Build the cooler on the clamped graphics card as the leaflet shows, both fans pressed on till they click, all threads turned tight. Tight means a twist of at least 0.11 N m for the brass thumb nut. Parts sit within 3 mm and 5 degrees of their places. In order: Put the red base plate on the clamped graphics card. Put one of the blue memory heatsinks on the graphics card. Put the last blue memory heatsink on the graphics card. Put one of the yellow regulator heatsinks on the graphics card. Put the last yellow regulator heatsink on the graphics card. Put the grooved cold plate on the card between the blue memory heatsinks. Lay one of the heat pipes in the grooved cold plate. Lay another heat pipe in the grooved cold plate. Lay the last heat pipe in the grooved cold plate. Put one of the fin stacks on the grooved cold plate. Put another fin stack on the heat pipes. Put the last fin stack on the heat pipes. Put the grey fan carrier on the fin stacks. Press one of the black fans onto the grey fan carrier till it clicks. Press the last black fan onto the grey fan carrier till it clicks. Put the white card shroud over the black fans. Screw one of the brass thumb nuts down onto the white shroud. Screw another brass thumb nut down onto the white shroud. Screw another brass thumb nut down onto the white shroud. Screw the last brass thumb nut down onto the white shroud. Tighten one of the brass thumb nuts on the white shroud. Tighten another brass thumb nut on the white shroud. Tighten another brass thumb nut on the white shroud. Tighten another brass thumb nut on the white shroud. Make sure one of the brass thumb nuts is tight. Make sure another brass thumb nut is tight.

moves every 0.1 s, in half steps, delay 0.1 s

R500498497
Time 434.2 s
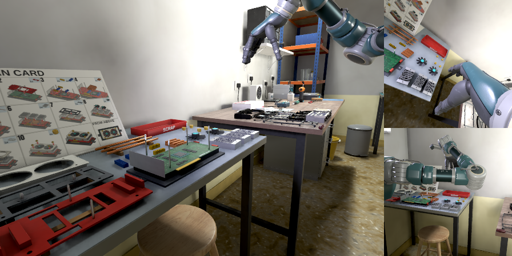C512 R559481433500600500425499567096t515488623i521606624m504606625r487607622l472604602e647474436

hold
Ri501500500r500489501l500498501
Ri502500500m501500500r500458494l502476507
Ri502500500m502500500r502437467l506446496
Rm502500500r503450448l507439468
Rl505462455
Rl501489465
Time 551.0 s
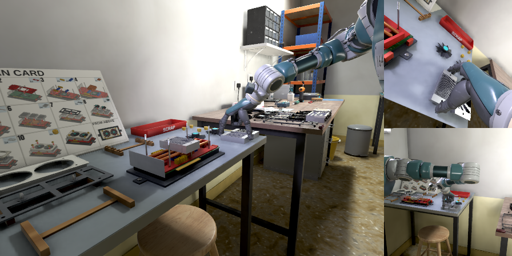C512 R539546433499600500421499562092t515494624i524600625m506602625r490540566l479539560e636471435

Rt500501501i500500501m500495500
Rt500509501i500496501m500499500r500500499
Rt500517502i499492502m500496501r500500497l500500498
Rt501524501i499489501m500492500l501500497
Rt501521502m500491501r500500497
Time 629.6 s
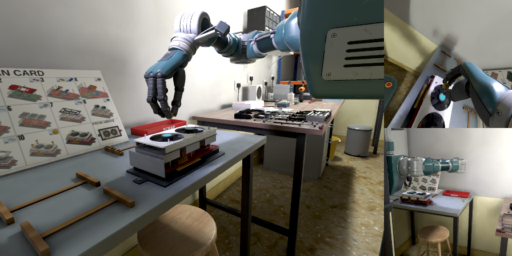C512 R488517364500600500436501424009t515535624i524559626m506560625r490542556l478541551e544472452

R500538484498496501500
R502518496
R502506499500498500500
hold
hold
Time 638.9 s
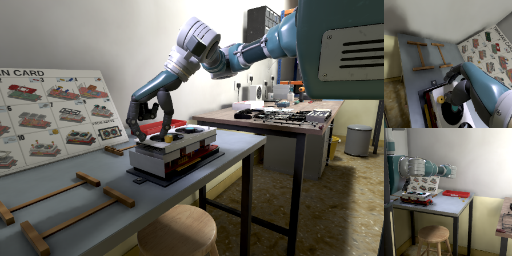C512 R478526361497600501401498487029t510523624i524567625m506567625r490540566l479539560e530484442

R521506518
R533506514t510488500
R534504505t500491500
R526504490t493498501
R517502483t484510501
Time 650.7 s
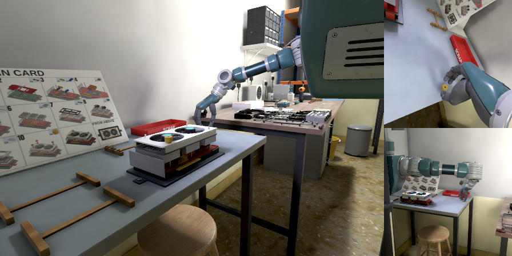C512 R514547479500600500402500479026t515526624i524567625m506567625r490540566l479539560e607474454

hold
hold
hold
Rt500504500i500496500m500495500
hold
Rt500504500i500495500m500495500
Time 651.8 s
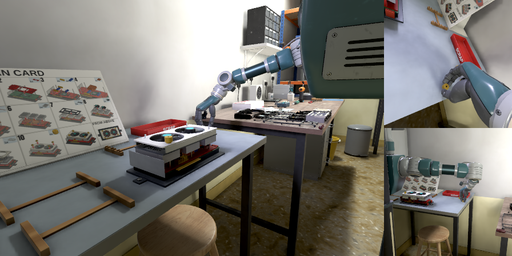C512 R514547479499600500402499479013t515531625i524559625m506559626r490540566l479539560e607474454

Rt501510497i499498499m500496498r500500497l501500497
Ri499497499l501500497
R502490496t500508498i500496499m499495498r500500497l501500497
R502474496500498500500t500506499m499495498r500500497l500500497
R497454481500492500500i500497499r500500497
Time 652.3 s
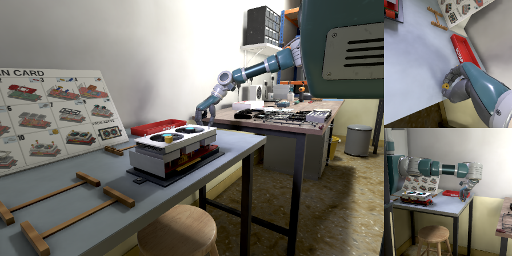C512 R514546478499600500402499479011t516533624i524559625m506559625r490540562l479539556e608473453

R489442457500484500500m500496498r500500497l500500498
R482442428502478499500t500507498r500500497l500501498
R478452405502474499500
R475462389500472500500
R472468386498472501500r499501499l500501499
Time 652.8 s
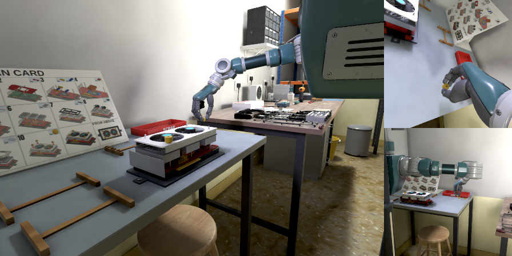C512 R510534461499600500408500461011t516533624i524559625m506559625r491540558l479540553e609472453

R472470386500472500500
R472472386500472500500e471500512
R472472386500470500500t499506498r500502499l500501499e464498513
R472472386499470498500
R472474386499472498500
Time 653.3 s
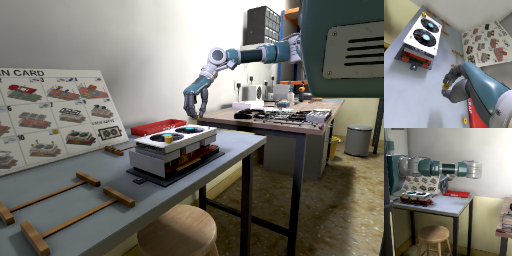C512 R503527433500600500420500439011t515533624i524559625m506559625r490542557l478542551e601472456

R472474386498472501500
R473476391498472501500
R477482401500474500500
R481492421500480500500
R488502447500488500500e460502503
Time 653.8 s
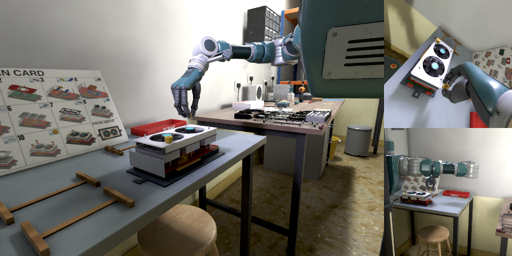C512 R497522408500600500436500423011t515533624i524559625m506559625r490542557l478542551e586475458

R495506470500492500500e477498501
R499504487
R500500494498500501500
hold
hold
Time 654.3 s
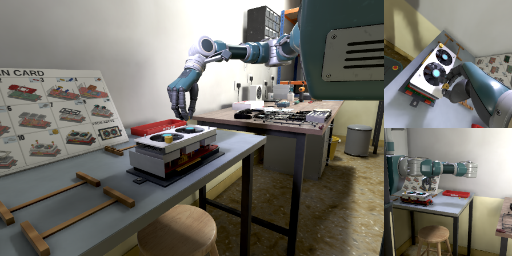C512 R496523404500600500438500421011t515533624i524559625m506559625r490542557l478542551e583474459

hold
hold
R502500499
R500502500
hold
R500500497
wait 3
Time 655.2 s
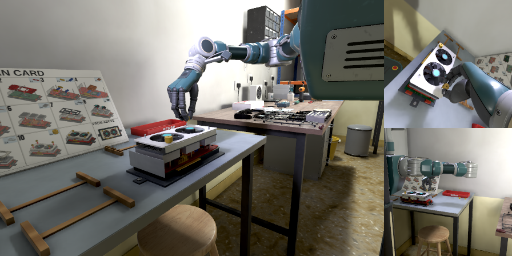C512 R496523405500600500438500421011t515533624i524559625m506559625r490542557l478542551e583475459

R500502497
R502508499500498497500
R502510499
R500510497
R500510497
R502510496
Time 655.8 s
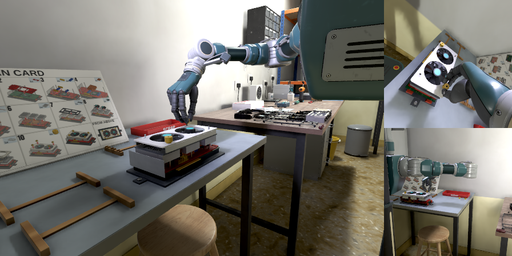C512 R496526405501600500439500421011t515532624i524559625m506559625r490542557l478542551e582475458

R502510499
R500508497
hold
R500498497t500509498r500501499
hold
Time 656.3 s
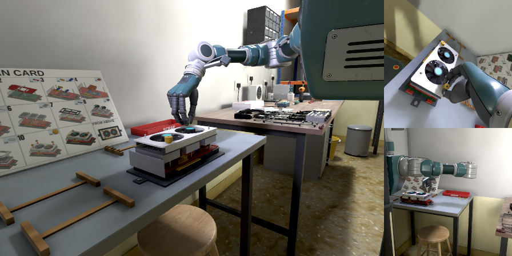C512 R496527405501600500439500421011t515532624i524558624m506558625r490543557l478542551e582476458

Rm500496499
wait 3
R502504496500514503500t500507498i499499500
R502506496500530503500
R502506496500554500500t501508498
R500504497500574497500t501510497i500498499m500495498
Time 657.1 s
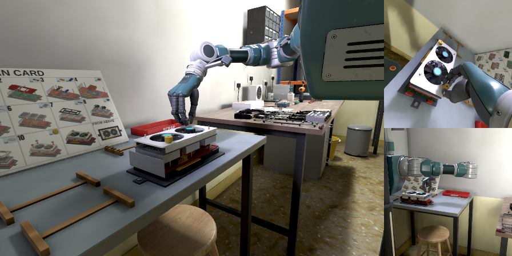C512 R496527405499600499429499430011t514532624i523558625m506559625r490543556l478542551e585475458

R502504496500586500500t502511496i500497499
R502502496500588500500m500494498e511524498
R502502496498570501500
R500502497498538501500t502509497m499493497
hold
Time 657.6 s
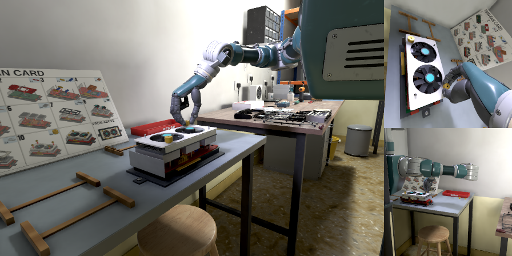C512 R496527405499600498401499486010t514533623i524558625m507559625r490543556l478542551e587479458

hold
hold
R499498496503500500500t501505499i500499500m500497499
R496496495t500499500i500501500m501500500
R488496495m500501500
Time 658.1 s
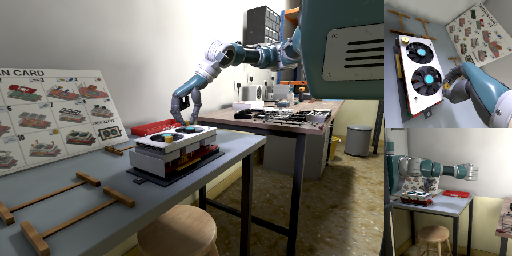C512 R496527405499600499401499488011t514533624i524558625m506559625r490543556l478542551e587479458

R482498495t500499500i500502500m500502500
R484498488t501500499i500503500m500503500
R486498481t501502499i500504500m500504500
R479498476t502502499i500506500m500506500r500500503l500500502
R470498478r500500504l500499503
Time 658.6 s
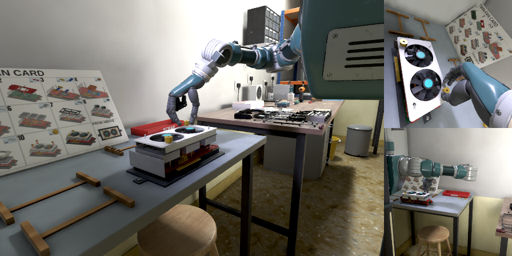C512 R493527402499600499401499488025t514522624i524562625m506563625r490543556l478542551e581480458

R466498498t501505499i500504501r500496505l501497504
R473498521r500498505l501498505
R494498532t499501500m500501500r500500503l500500503
R512500532r500501503l500500503
R527502519t497497501r500500502
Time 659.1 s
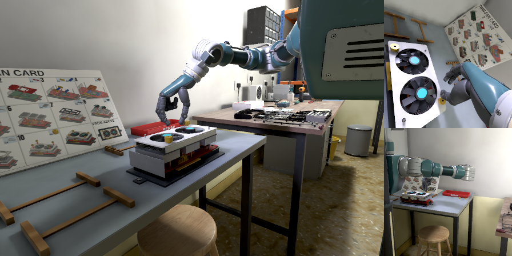C512 R487526405499600499401499488022t517530623i524567625m506567625r490541563l478540557e579480458

R532502504t497494502
R531502486t498490502r500499501l501500501
R523502477t501488503r500499501
R513502470t504488502
R502500466t507493502
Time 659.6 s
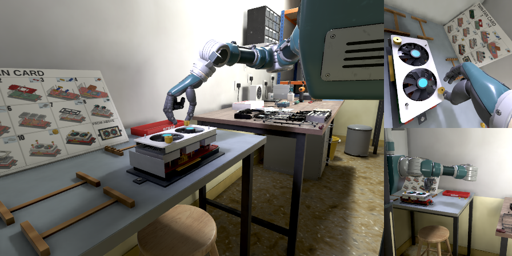C512 R493527405498600500401498488028t509524624i524567626m506568625r490540566l479539559e584480458

R484500469t507498501
R472500480t504501500
R470500499t500505499
R477500520t499506499
R492498531t498506499
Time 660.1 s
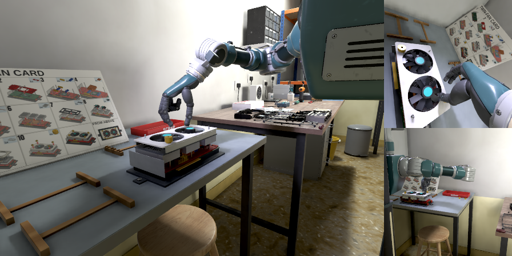C512 R488527401499600499401499488031t519521625i524567626m506568625r490540566l479539559e577482458

R509498535t494506499
R524500524t491502499
R533502508t491496500
R530502489t494492501
R523502477t498489502
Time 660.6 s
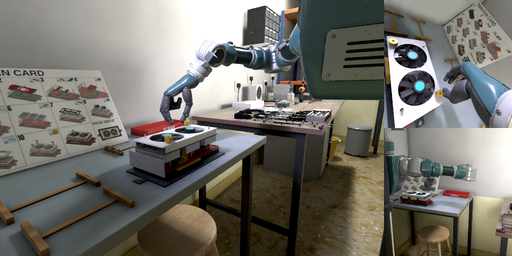C512 R491526407498600500401498488017t511535622i524567626m506568625r490540566l479539559e584480458

R512502471t502489503
R502500466t506491502
R485500468t509496502
R473498476t510502501
R469498498t508507500
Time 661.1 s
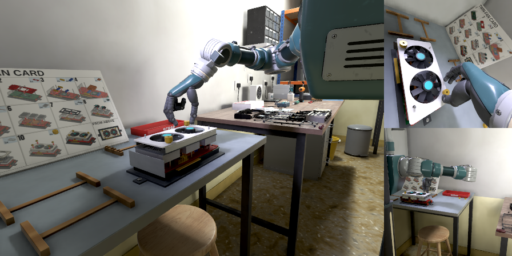C512 R492527401499600500401499488036t512516625i524567626m506568625r490540566l479539559e578482458

R472498519t504509499
R492500531t501507499
R512500532t497504499
R528500520t496501500
R532502504t494496501
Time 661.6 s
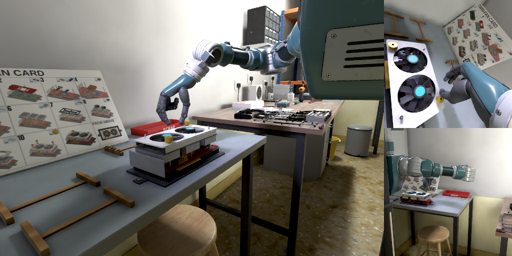C512 R488526406499600499401498488019t521533623i524567626m506568625r490540566l479539559e581481458

R530502489t495491502
R524502479t496486503
R515502471t500481504
R507502465t503478504
R495502464t507475505
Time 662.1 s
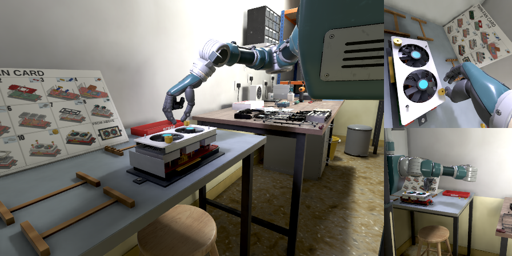C512 R491526405498600500401498488012t506540621i524567626m506568625r490540566l479539559e582481458

R485502468t512474505
R481502485t517476505e474500501
R484504503t522479504
R500504518t526484503
R517506522t524489501
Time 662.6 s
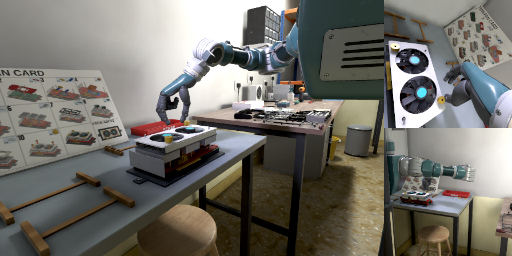C512 R486526404498600500401498487032t507521624i524567626m506568625r490540566l479539559e578481458

R530506511t521491500
R537506494t516491500
R534504478t513490500
R526502469t512494500
R508500472t497505500
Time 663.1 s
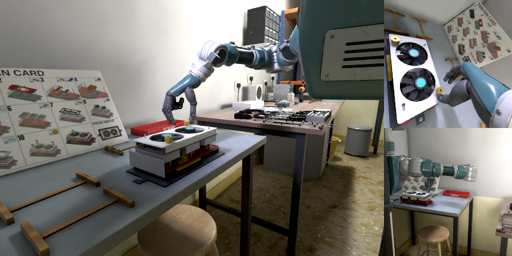C512 R493527406499600500401498487038t528514625i524567626m506568625r490540566l479539559e584480458

R496500474t489511500
R485500476t488511499
R474498480t492508499
R470498499
R475498520
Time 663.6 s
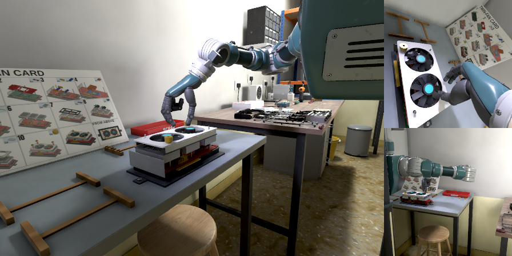C512 R490527400499600499401499488027t516525624i524567626m506568625r490540566l479539559e577482458

R494500532
R512500532t498499500
R527500519
R531500502t497495501
R528502486t498492502
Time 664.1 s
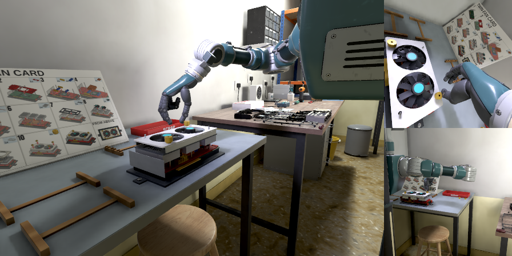C512 R490526407498600500401498488020t514532623i524567626m506568625r490540566l479539559e583480458

R521502476t501491502
R512502471t504490502
R502500466t508493502
R485500468t509498501
R473500476t508503500
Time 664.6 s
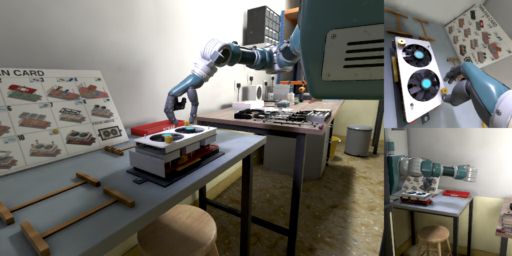C512 R493526403499600500401499488034t513519625i524567626m506568625r490540566l479539559e580482458

R469500498t504505499
R475498520t500505499e497492503
R492498531t497504499
R512500532t495503500
R527500519t493500500
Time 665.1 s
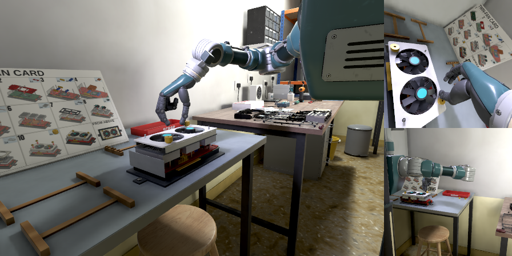C512 R487526404499600499401499488024t520528624i524567626m506568625r490540566l479539559e579481458

R532500504t493496501
R529500488t495492502
R524502479t499489502
R523502477t502488502
R524502479t506488502
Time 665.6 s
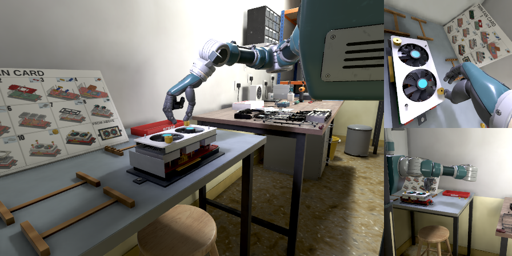C512 R493526406498600500401498488022t507530623i524567626m506568625r490540566l479539559e584480458

R519502489t509493502
R511500501t505500500
R507500505t502504500
Rt500505499
hold
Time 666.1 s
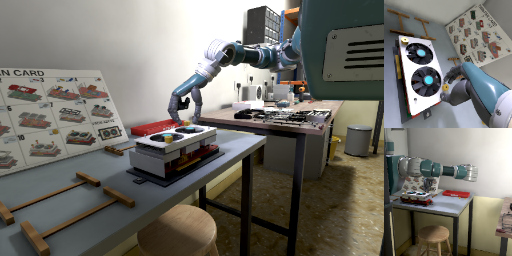C512 R496527405499600500401499488029t515524625i524567626m506568625r490540566l479539559e587480458

hold
R489500496
R479498494
R480498486
R487498479t500502500
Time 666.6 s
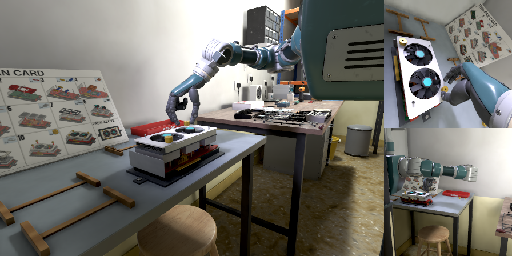C512 R493527404499600500401499488031t514521625i524567626m506568625r490540566l479539559e583481458

R482498473
R473500478t502508499
R466500498t502509499
R473500521t500508499
R494498532t499501500
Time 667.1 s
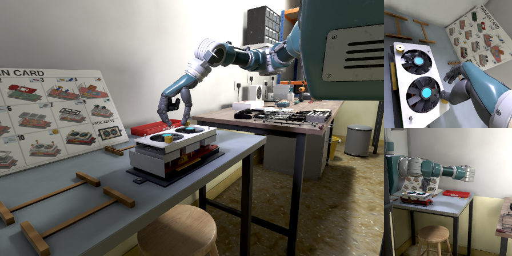C512 R487527402499600499401499488024t516529624i524567626m506568625r490540566l479539559e576482458

R514498531t499498500
R526498517
R530500501t499495501
R528500486t499492502
R521502476t501490502
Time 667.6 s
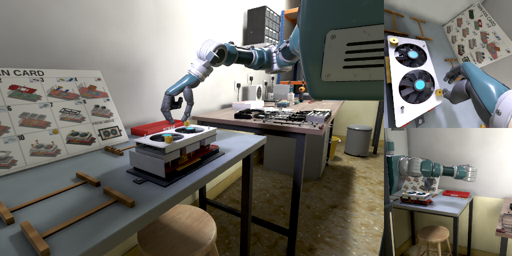C512 R491526407498600500401498488019t511533623i524567626m506568625r490540566l479539559e584481458

R513502470t504488503
R504502465t508489502
R488502465t511494502e469504501
R472500474t510501500
R466500498t505503500
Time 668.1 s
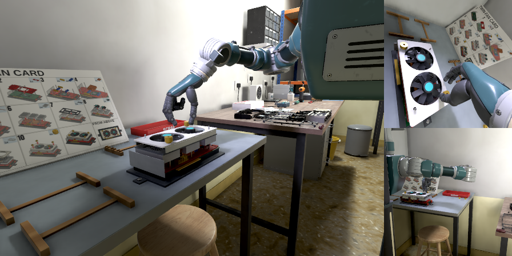C512 R490526401499600500401499488032t517520625i524567626m506568625r490540566l479539559e578482458

R475500520t500505499
R494498532t497505499
R512498532t494504499
R526500520t492501500
R531500505t492497501
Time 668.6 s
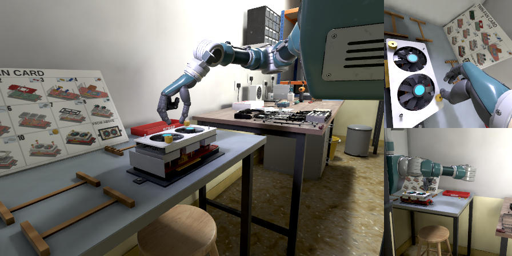C512 R489526406498600499401498488018t519534622i524567626m506568625r490540566l479539559e581481458

R529500491t493491502
R525500480t495486503
R515502471t500485503
R505504466t504483503
R489506467t508483503
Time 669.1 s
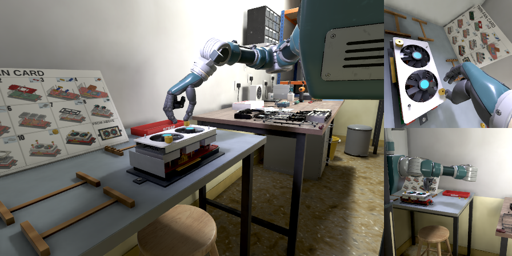C512 R492526404498600500401498488022t503530622i524567626m506568625r490540566l479539559e582481458

R479506470t513486503
R472508492t516492503
R475508514t518500502
R492508528t517508501
R511510528t513515500
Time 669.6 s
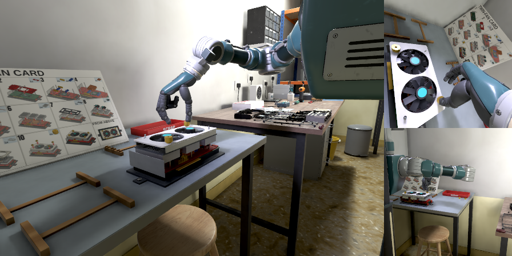C512 R487525404500600500401500487044t517509626i524567626m506568625r490540566l479539559e577481458

R524510516t508518499
R530510501t502518498
R525510489t500516498
R520510480t498512498
R517510480t498509499
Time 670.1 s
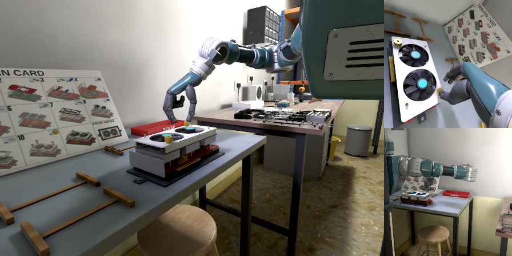C512 R493525406499600500401499488024t519528624i524567626m506568625r490540566l479539559e583480458

R518508481
R518508490t502503500
R516508497t503500500
Rt504496501
Rt504493502
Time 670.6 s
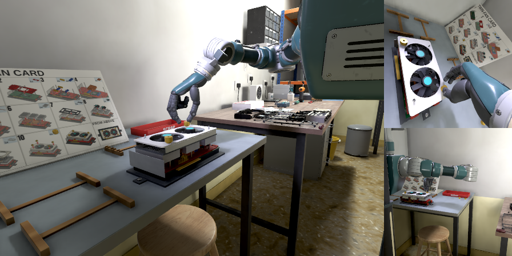C512 R495526405499600500401499488015t515537622i524567626m506568625r490540566l479539559e586480458

Rt504490503
Rt504488503
Rt503486503
R505500496t503485503
R506490495t502484503
R503480497t499496500
R502482496t497503499
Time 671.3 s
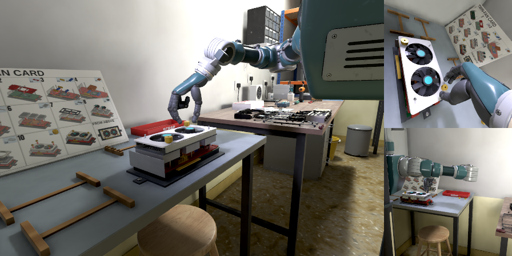C512 R496525405499600500401499488031t518521625i524567626m506568625r490540566l479539559e587479458

R500496497t497505499
R500510497t498504500
R500516497
R500516497t500501500e502498499
R500512497
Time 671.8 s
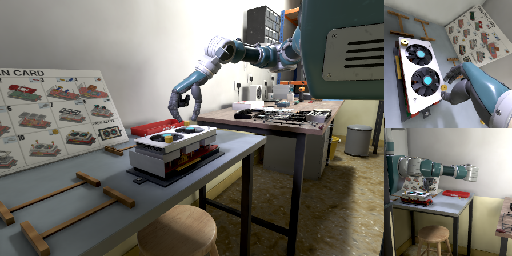C512 R496525405499600499401499488026t515526625i524567626m506568625r490540566l479539559e587480458

hold
hold
hold
R500484497
R500472503500498500500
